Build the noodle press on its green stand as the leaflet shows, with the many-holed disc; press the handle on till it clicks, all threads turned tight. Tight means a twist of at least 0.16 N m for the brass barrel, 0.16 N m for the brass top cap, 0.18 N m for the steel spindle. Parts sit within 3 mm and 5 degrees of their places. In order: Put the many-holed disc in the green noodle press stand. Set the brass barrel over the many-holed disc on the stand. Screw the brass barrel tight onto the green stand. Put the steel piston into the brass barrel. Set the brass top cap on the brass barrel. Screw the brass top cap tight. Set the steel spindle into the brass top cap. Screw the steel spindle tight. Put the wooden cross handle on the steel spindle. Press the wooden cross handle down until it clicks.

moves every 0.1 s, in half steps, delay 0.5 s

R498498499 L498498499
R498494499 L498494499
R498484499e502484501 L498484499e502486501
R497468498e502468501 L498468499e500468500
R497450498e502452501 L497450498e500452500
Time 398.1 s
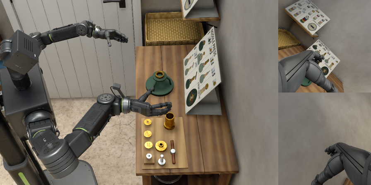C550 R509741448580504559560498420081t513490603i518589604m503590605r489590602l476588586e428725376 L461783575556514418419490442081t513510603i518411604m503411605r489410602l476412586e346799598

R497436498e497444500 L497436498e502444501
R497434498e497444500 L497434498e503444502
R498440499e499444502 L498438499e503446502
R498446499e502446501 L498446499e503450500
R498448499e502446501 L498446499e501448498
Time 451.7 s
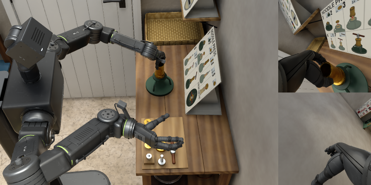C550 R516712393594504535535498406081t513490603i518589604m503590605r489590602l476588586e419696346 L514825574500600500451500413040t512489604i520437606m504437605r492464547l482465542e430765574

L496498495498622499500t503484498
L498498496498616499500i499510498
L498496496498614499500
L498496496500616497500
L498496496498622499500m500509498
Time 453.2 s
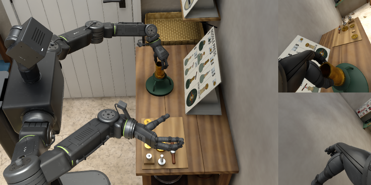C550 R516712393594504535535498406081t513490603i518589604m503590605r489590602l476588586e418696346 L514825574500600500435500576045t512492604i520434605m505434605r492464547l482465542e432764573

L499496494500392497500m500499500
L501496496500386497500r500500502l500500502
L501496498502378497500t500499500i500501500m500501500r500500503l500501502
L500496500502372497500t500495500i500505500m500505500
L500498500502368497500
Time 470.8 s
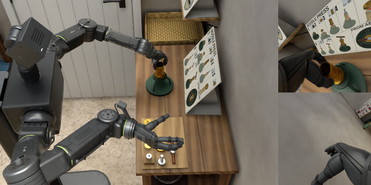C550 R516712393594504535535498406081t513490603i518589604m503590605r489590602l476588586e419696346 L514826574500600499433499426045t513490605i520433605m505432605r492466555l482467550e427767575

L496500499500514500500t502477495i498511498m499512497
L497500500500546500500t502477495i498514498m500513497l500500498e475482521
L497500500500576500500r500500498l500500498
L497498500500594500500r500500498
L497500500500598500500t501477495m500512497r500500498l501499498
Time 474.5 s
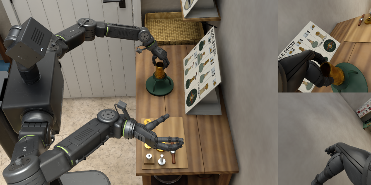C550 R516712393594504535535498406081t513490603i518589604m503590605r489590602l476588586e419696346 L514826574500600500410500543039t514488604i520436605m504435605r492464547l482465542e423764578

L497484500496496499500t499502500i500497500m500497500
L498468499490492500500t499507500i500492500m500493500r500500501l500501503
L497454498486490502500t499505500r500501505l500501502
L498446489482488502500i499495500m501495500r500501504l501502505e493476510
L497448476479486502500t499501500r500501506l500501502
L495460448477484501500t499500500
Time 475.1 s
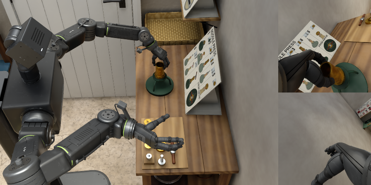C550 R516712393594504535535498406081t513490603i518589604m503590605r489590602l476588586e419696346 L514826574500600499409500542045t515490604i521433605m504433605r492464547l482465542e422763578

L495474421476484503500r500501504l500500501
L492490394476484503500r500500502
L492500377476484503500
L491510368476484503500l500500501
L492514367476484503500l500500501
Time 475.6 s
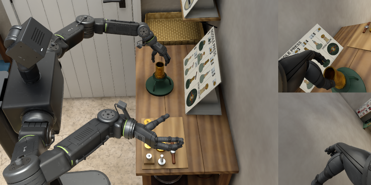C550 R516712393594504535535498406081t513490603i518589604m503590605r489590602l476588586e419696346 L514817572499599488406504534057t513496604i520426605m505426605r492466552l482467547e420759581

L492518367476484503500l500500501
L492522367476484503500l501500502
L492524367474484501500
L492526367474484501500e527540472
L492526369476482500500e529548466
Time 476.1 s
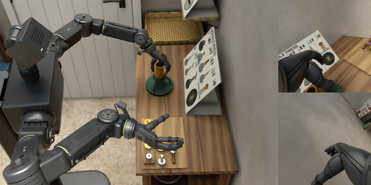C550 R516712393594504535535498406081t513490603i518589604m503590605r489590602l476588586e419696346 L513816548500596471403506522057t513496604i520426605m505426605r492466555l482467548e419761581

L491526368477482501500
L491526368477482501500
L491526368476484503500
L491530368476484503500
L492532369476484503500
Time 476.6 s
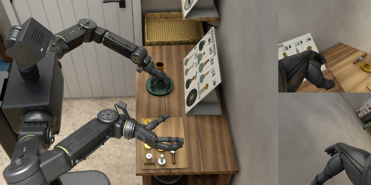C550 R516712393594504535535498406081t513490603i518589604m503590605r489590602l476588586e419696346 L512821519503589455401507509057t513495604i520426605m505426605r492466555l482467550e424768576

L491536371477482501500
L491536374476482500500
L490540383477482501500
L491542395477484501500e483572402
L492546421479484502500e480556417
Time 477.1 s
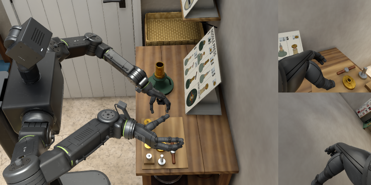C550 R516712392594504535535498406081t513490603i518589604m503590605r489590602l476588586e419696346 L510827488508580440400505494057t513495604i520426605m505426605r492466555l482467550e428785563

L493544448480486501500
L496536475484488501500
L496526492490492500500
hold
hold
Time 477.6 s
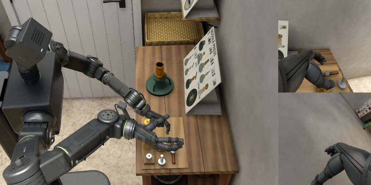C550 R516712392594504535535498406081t513490603i518589604m503590605r489590602l476588586e419696346 L509835465514570430402502482057t513495604i520426605m505426605r492466555l482467550e425802543

hold
hold
hold
hold
hold
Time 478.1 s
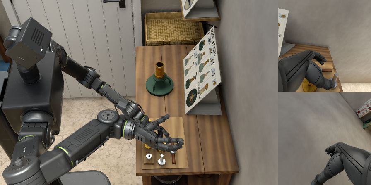C550 R516712392594504535535498406081t513490603i518589604m503590605r489590602l476588586e419696346 L509841460519563425403500476057t513495604i520426605m505426605r492466555l482467550e422806537

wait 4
Lm500501500
Lt500503501i499496501m499509498
Lt500509500i496490500m499528484
Lt500513499i494487499m499534469
Lt500512498i494490498m500526465
Li498495499m501511475
Li499498499m501503487
Li499500500m501501493
hold
Lm500500498
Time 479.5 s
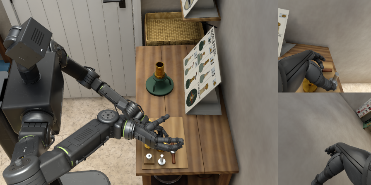C550 R516712392594504535535498406081t513490603i518589604m503590605r489590602l476588586e419696346 L509841460519564425403500476057t513505604i515414605m504457583r492466555l482467550e422806537

L499500502t500491502i500509502
L498502499t500485501i500511501
L498504496t500484501i500511501
L499506492t500488500i500511500
L499510487t500489500i500512500
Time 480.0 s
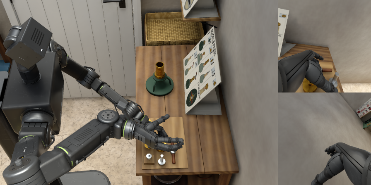C550 R516712392594504535535498406081t513490603i518589604m503590605r489590602l476588586e419696346 L509841460519564425403500476061t513511603i513411604m506463562r492466555l482467550e422806537

L502512484t500487500i500512500
L502514484t500489500i500511500
L503512482t500498500i500502500
L503512482t500503500i500501500
L503512482t500499500i500503500
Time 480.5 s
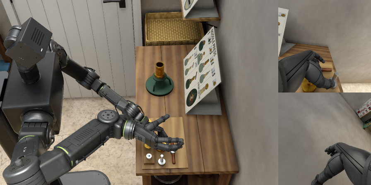C550 R516712392594504535535498406081t513490603i518589604m503590605r489590602l476588586e419696346 L509842458519563425403500476033t513492605i513429606m505463562r492466555l482467550e422807535

L503512482t500496499i500506499
L502514484t500499500i500501500
L503512482t500498500i500502500
L502512484t500494499i500506499m500500499r500500499l500500499
L503510485t500499500i500501500m500500501r500500501l500501500
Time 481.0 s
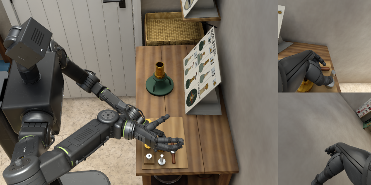C550 R516712392594504535535498406081t513490603i518589604m503590605r489590602l476588586e419696346 L510845454519563425403500476023t513485605i513437606m505463562r492466555l482467550e423808531

L501508488t500499500m500500501
L500506493t500498501i500502501m500500501r500500501l500500501
Lt500496500i500504500
Lt500495500i500505500
Lt500495500i500506500
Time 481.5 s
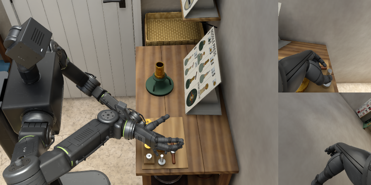C550 R516712392594504535535498406081t513490603i518589604m503590605r489590602l476588586e419696346 L511848451519563425403500476013t513479604i513443605m505463562r492466555l482467549e424809526

Lt500496500i500505500
Lt500496500i501506500
Lt500501500i501506500
Lt500501500i501506500
Lt500494498i500505498m500500499r500500499l500500499
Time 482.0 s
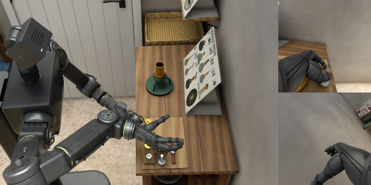C550 R516712392594504535535498406081t513490603i518589604m503590605r489590602l476588586e419696346 L511849449519564425403500476007t513475605i513447606m505463563r492466556l482467550e424809525

Lt501487496i501509496m500500497r500500497l500500498
Lt501481494i502513494
Lt502484495m500500497l501500498
Lt501486496i502512495m500500497r500500498l501500498
Lt501492498i501508497r500500498
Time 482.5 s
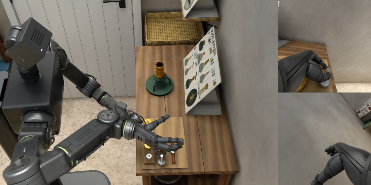C550 R516712392594504535535498406081t513490603i518589604m503590605r489590602l476588586e419696346 L511849449519564425403500476005t513475605i513452606m505463562r492466555l482467550e424809525

L499496502t501494499i501506498m500500497r500500498l500500498
L499490502500498500500r500500498l500500498
L497480500500494500500t501493498m500500497r500500498
L497462500498490499500l500499499
L495448507498484499500
L497436522498480499500t502492498i501507498r499499499l500499499e480508503
